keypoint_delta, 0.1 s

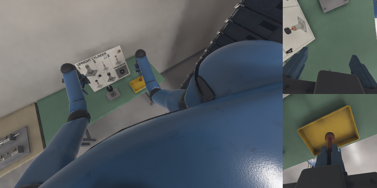R -7 729 558, 0 100 0, 94 0 33, 11. L -437 693 394, 0 100 0, 4 0 -100, 94. Base. Camera 1750, 0 90 44, 100 0 0

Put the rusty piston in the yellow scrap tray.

R500506500510501504489501496 L501500500499500500499500500 B500500500
